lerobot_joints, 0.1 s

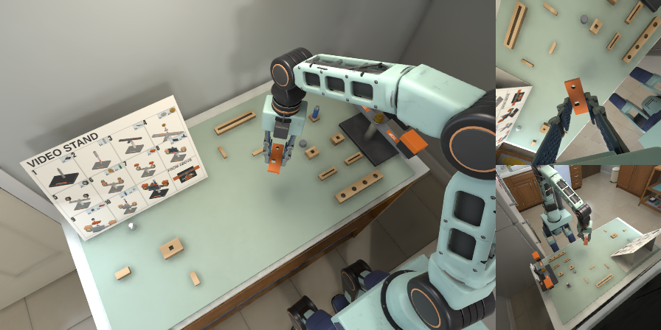R joints 11 23 19 96 0 67 51, 492 71 238, -10 12 -99, -68 -73 -2, 31. Torso joints 377. Base. Camera 169 357 987, 40 -25 -88, -52 -85 0
{"j1.pos": 10.6, "j2.pos": 23.2, "j3.pos": 19.3, "j4.pos": 96.3, "j5.pos": -0.2, "j6.pos": 66.5, "j7.pos": 50.6, "grip.pos": 22, "t1.pos": 376.7, "forward.pos": 0.0, "left.pos": 0.0, "turn_left.pos": 0.0}

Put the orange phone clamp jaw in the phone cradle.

{"j1.pos": 15.8, "j2.pos": 23.1, "j3.pos": 18.1, "j4.pos": 94.1, "j5.pos": -1.6, "j6.pos": 70.8, "j7.pos": 39.4, "grip.pos": 0, "t1.pos": 376.7, "forward.pos": -0.1, "left.pos": 0.0, "turn_left.pos": 0.0}
